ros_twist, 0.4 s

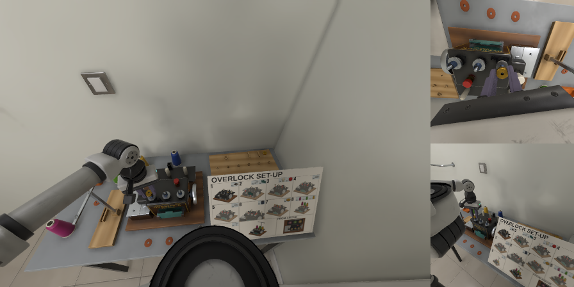R 506 242 187, 0 0 -100, -39 92 0, 23. Base. Camera 250 -1 714, 69 -1 -72, -1 -100 0

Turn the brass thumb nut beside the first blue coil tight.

twist: {linear: {x: -0.001, y: -0.002, z: -0.001}, angular: {x: -0.02, y: 0.00, z: -2.07}}
gripper: {position: 0.000}
cmd_vel: {linear: {x: 0.000, y: 0.000}, angular: {z: 0.000}}
